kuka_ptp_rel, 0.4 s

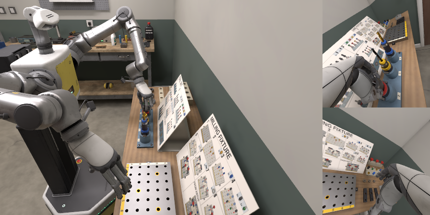R joints 45 133 -61 108 -82 44 -141, 413 -618 294, 0 0 -100, 81 -59 0, 104, tips 9 -10 133, 25 112 135, 7 113 135, -11 113 131. L joints 115 41 -119 112 -116 20 -116, 516 -8 123, 0 0 -100, -60 80 0, 31, tips 15 -27 133, 25 -70 134, 6 -77 135, -12 -69 131. Torso joints 687. Base. Camera 524 -953 735, 8 83 -55, 100 -10 0

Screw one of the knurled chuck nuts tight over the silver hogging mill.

L: PTP_REL {A1 0.20, A2 -0.01, A3 -0.50, A4 -0.32, A5 0.51, A6 -0.52, A7 -0.32}
L: GRIP(16.3)
L: SET_thumb({thumb_x 0.0, thumb_y 19.6, thumb_z 7.0})
L: SET_index({index_x 0.8, index_y -7.9, index_z 2.2})
L: SET_middle({middle_x 0.0, middle_y -9.7, middle_z 3.6})
L: SET_ring({ring_x -0.2, ring_y -1.1, ring_z 0.7})
